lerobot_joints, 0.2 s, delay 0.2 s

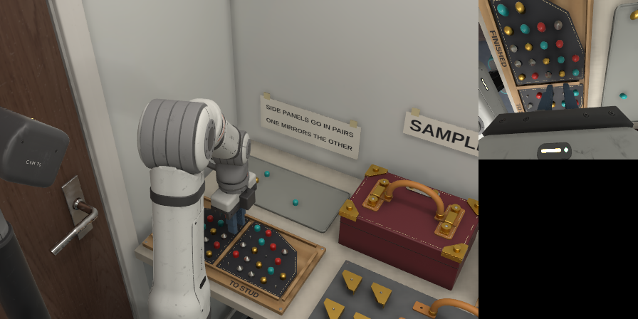R joints -18 11 126 0 43 -69, 433 123 856, 0 0 -100, 100 -5 0, 20. Torso joints 373. Camera -344 -394 1849, 64 41 -65, 50 -86 -5
{"j1.pos": -18.3, "j2.pos": 11.4, "j3.pos": 126.2, "j4.pos": -0.2, "j5.pos": 42.7, "j6.pos": -68.8, "grip.pos": 18, "t1.pos": 372.8}

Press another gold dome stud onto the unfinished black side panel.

{"j1.pos": -21.5, "j2.pos": 22.4, "j3.pos": 109.4, "j4.pos": 0.4, "j5.pos": 48.2, "j6.pos": -66.5, "grip.pos": 18, "t1.pos": 372.8}
